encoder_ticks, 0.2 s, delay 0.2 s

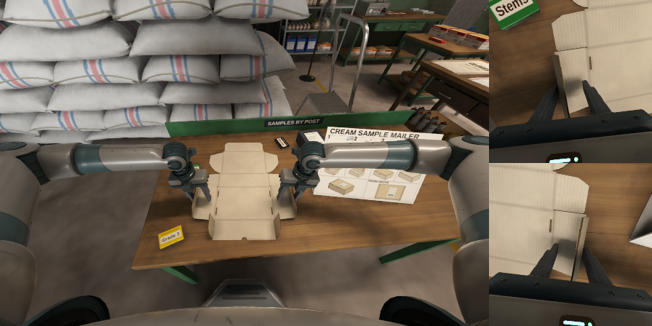R joints 77 45 -101 120 73 -71 78, 489 -176 41, 0 11 -99, 0 -99 -11, 57. L joints 74 46 -98 120 72 -73 77, 487 181 41, 0 -12 -99, 1 -99 12, 57. Torso joints 750. Base. Head 0 49. Camera 133 0 673, 66 0 -75, 0 -100 0
2924,2557,893,3409,2875,1245,2931,57,2893,2569,931,3415,2864,1222,2926,57,750,0,0,2048,2049,2603

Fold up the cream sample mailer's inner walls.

2942,2549,912,3424,2900,1233,2943,55,2911,2560,950,3430,2891,1210,2940,55,750,0,0,2048,2047,2602
